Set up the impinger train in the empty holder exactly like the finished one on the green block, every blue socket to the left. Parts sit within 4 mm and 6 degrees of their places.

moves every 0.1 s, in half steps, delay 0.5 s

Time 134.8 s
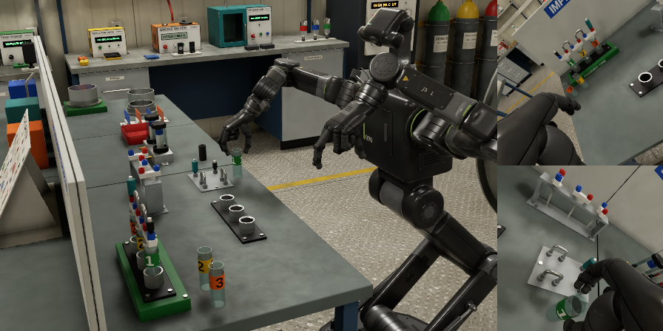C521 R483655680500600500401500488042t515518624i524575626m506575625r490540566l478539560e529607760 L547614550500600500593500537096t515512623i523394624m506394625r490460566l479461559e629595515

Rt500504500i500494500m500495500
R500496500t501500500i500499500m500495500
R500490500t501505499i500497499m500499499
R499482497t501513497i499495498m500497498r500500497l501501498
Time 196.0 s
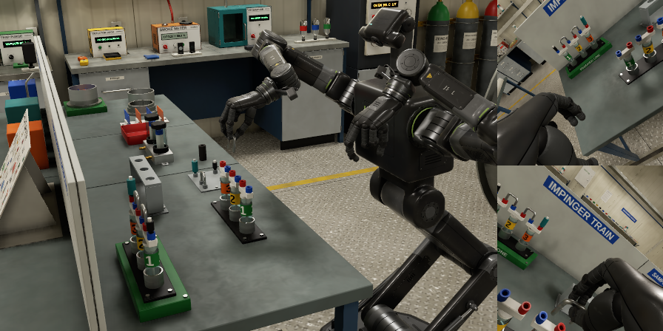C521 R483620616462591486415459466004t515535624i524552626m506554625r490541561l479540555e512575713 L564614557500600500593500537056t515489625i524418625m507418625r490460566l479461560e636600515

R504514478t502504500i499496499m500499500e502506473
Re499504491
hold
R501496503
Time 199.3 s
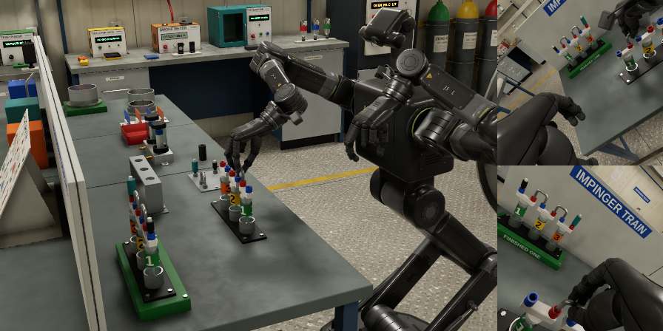C521 R488633590475596490408473472004t516534625i524552626m507555625r490541561l479540555e511579680 L564614557500600500593500537056t515489625i524418625m507418625r490460566l479461560e636599515

R503490503t500495500i500507500m500506500r500500501l500500501
R504482506t500491499i500515500m500510500r500500502l500499502
R506474507t500491499i500514500m500511500r500499503l500499503
R508470507t500495499r500499503l501499503
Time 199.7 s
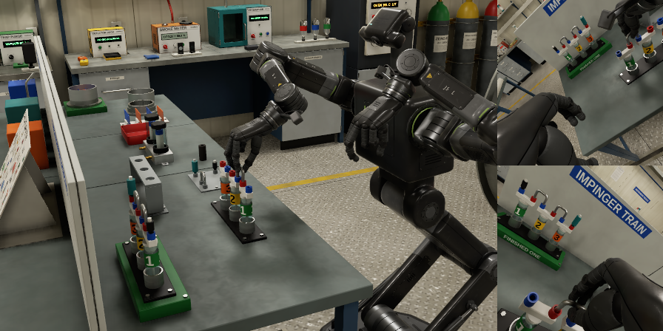C521 R488633590475596490408473472007t515533625i524553626m507556625r490541561l479540555e511579680 L564614557500600500593500537056t515489625i524418625m507418625r490460566l479461560e636599515

R505464509t500499500r500500502l500500502
R499462514499498502500r500500502
R488472530499498504500l500500501
R480488550498498506500e495492550
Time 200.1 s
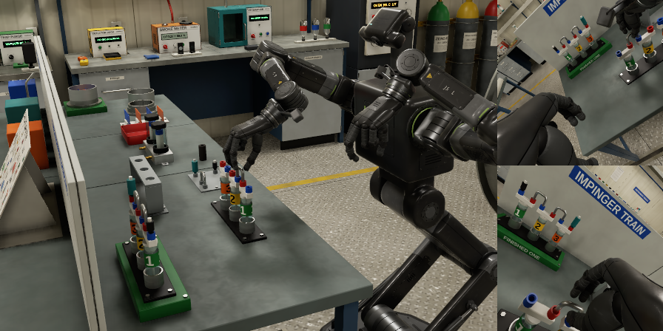C521 R488631590475596490408473472022t515526625i524563626m507564625r490541562l478540556e511579680 L564614557500600500593500537056t515489625i524418625m507418625r490460566l479461560e636599515

R467498577499498504500e491498576
R457502597500498504500e489506597
R451504607500498504500e491516610
R449508613500498504500e497520615
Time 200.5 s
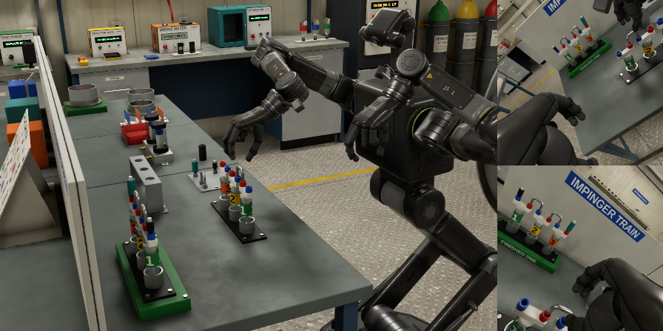C521 R488625592474596489408472471031t515523624i524569626m507570625r490540565l478539559e512576682 L564614557500600500593500537056t515489625i524418625m507418625r490460566l479461560e636599515

R451512614499498504500e504526615
R451516612499498504500e510532611
R452522610500498504500e515538609
R451530612500498504500e521544605
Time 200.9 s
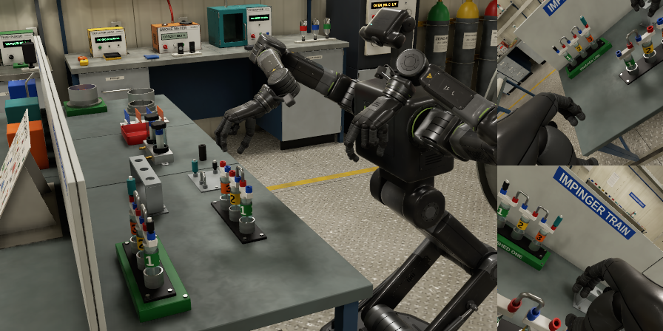C521 R482624606471595488410469470031t515524625i524570626m507570625r490540566l478539559e510576696 L564614557500600500593500537056t515489625i524418625m507418625r490460566l479461560e636599515

R453538608499498504500e525552600
R452546604499500504500e529554595
R458560595500498504500e528558580
R461574588500498506500e528560569
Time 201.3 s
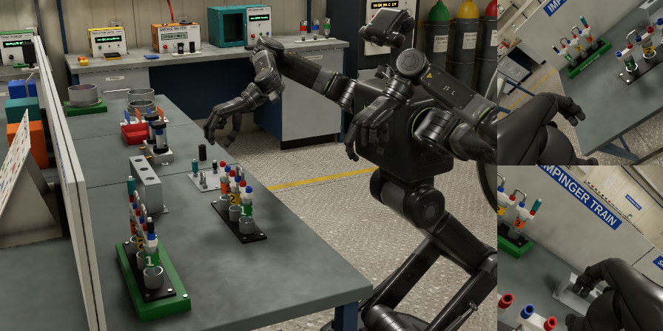C521 R470628630468594487411466469031t515524625i524570626m507570625r490540566l478539559e512583724 L564614557500600500593500537056t515489625i524418625m507418625r490460566l479461560e636600515

R471586568e522558554
R478592549499500504500e513548533
R489580528499498504500
R495560513500498506500
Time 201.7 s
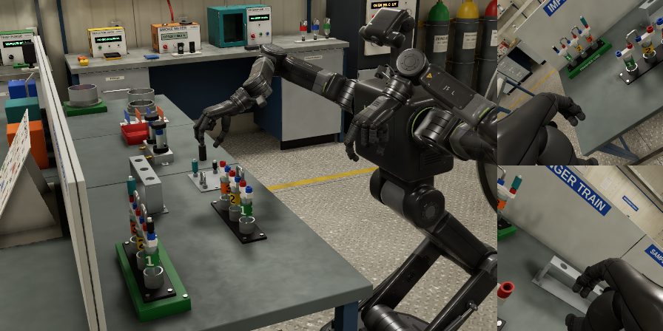C521 R462635648466593486412464468031t515524625i524570626m507570625r490540566l478539559e515590738 L564614557500600500593500537056t515489625i524418625m507418625r490460566l479461560e637600515

R499532504
hold
hold
hold
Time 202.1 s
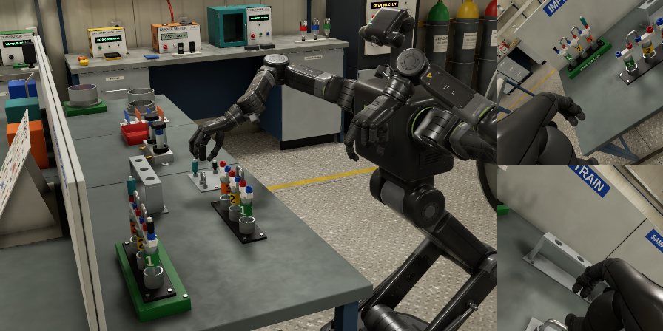C521 R457652660464592486414461468031t515524625i524570626m507570625r490540566l478539559e520601749 L564614557500600500593500537056t515489625i524418625m507418625r490460566l479461560e637599515

hold
hold
R499498497
hold
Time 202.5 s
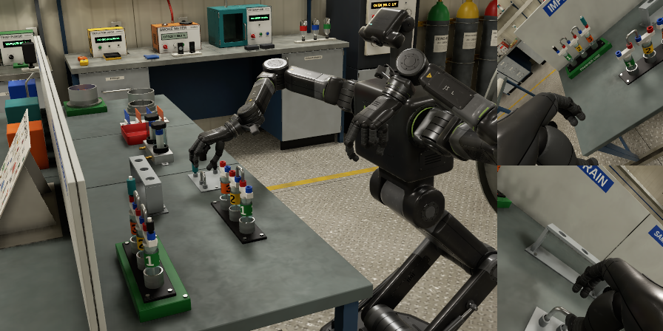C521 R456658661462591485415459467031t515524625i524570626m507570625r490540566l478539559e520605750 L564614557500600500593500537056t515489625i524418625m507418625r490460566l479461560e636600515

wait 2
R502508501t500503500i500496500m500497500
R502518501t500506500i500494500m500495500
R502526501i500494500
R500526500t500505500i500493500m500495500
R500522500t500504500i500493500m500495500
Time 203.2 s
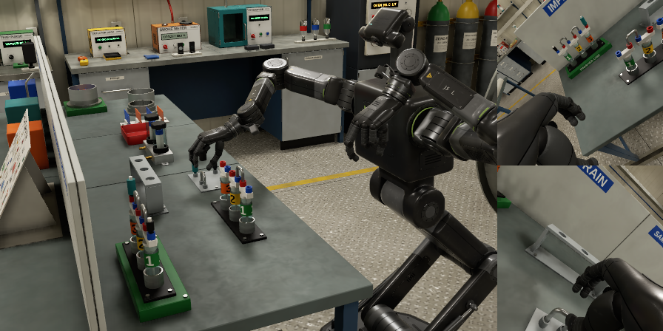C521 R456658661462591485415459467031t515524625i524570626m507570625r490540566l478539559e519605750 L564614557500600500593500537056t515489625i524418625m507418625r490460566l479461560e636600515

R500516500t500504500i500493500m500495500
Rt499505500i500493500m500495500
R500502500t499505500i500493500m500495500
Rt500505500i500494499m500495500
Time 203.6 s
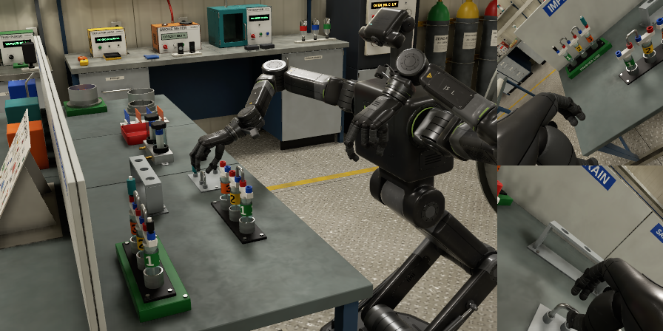C521 R456662661462591485415459467019t515529625i524563626m507564625r490540566l478539559e519607749 L564614557500600500593500537056t515489625i524418625m507418625r490460566l479461560e636600515

Rt500501500i499497499m500495500
Rm500495500
Rt500505499i499496499m500499500
Rt501509498i499495499m500500499r500500498l501500498
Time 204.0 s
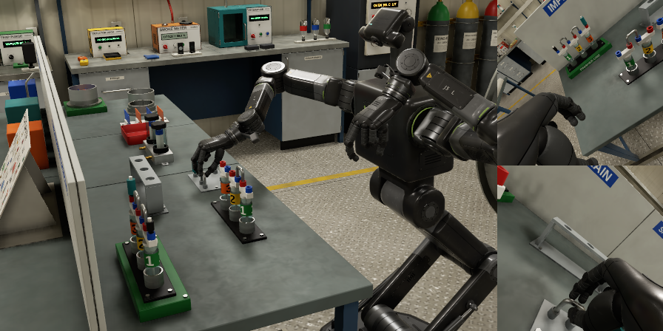C521 R456664661462591485415459467007t515534625i524555627m507558625r490540566l478539559e518608749 L564614557500600500593500537056t515489625i524418625m507418625r490460566l479461560e636600515

Rr500500497
R500492500t501507498m499498498l501500497
R500486500r500500497
R500476500
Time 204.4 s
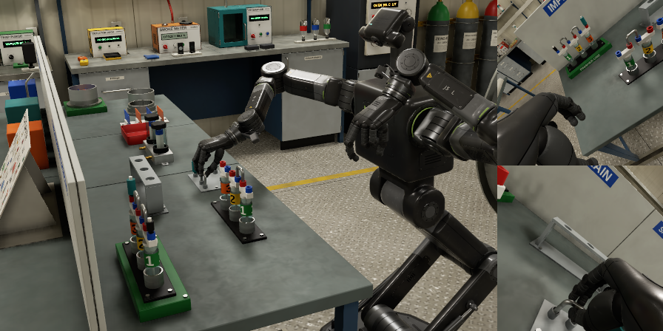C521 R456664661462591485415459467005t515534625i524553626m507554626r490540566l478539559e518608749 L564614557500600500593500537056t515489625i524418625m507418625r490460566l479461560e636600515

R502468501r500501498l500501499
R502452501e507476505
R503434499e511466504
R506410490499498497500
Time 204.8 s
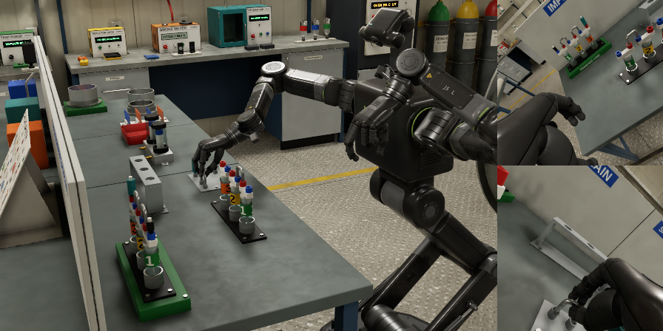C521 R456664661462591485415459467004t515535625i524553627m506555625r490540563l479539557e518608749 L564614557500600500593500537056t515489625i524418625m507418625r490460566l479461560e636600515

R511394478
R517384464500498500500
R524388449e492440467
R532404431e482438448
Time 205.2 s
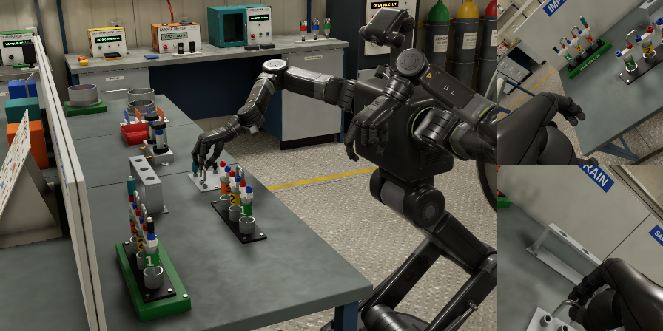C521 R456655661461591485415459467004t515535625i524553626m506555625r490541561l479540555e520604750 L564613557500600500593500537056t515489625i524418625m507418625r490460566l479461560e637599515

R540418417500498500500e479436434
R545438402e472444418
R548454394e473444405
R550472391e472454396
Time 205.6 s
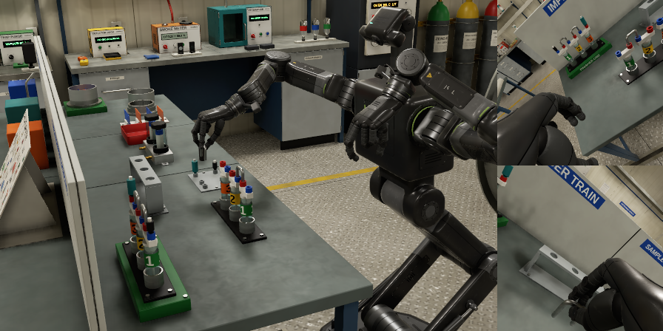C521 R459637656462591485415459466004t514535625i524553626m506555625r490541561l479540555e520598749 L564614557500600500593500537056t515489625i524418625m507418625r490460566l479461560e637599515

R552484390500498500500e477460394
R552496390e482468389
R550506397e486476393
R538514420t500506498m500499500l500500499e489490414
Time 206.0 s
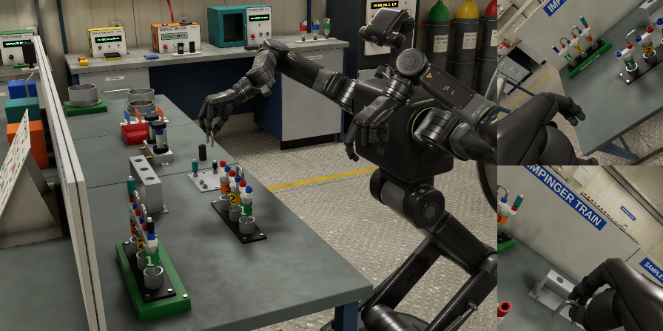C521 R467622637462591484416459465004t514535625i524553626m506555625r490541561l479540555e515583732 L564614557500600500593500537056t515489625i524418625m507418625r490460566l479461560e636599515

R527520448500498500500e492500443
R511514478
R504506495
hold
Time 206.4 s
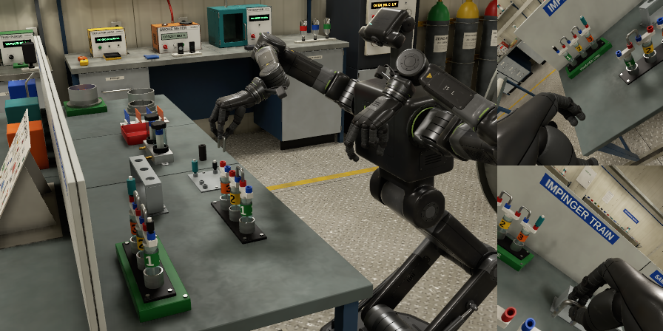C521 R476620618463591484416459465004t514535625i524553626m506555625r490541561l479540555e512578717 L564614557500600500593500537056t515489625i524418625m507418625r490460566l479461560e636599515

hold
hold
hold
hold
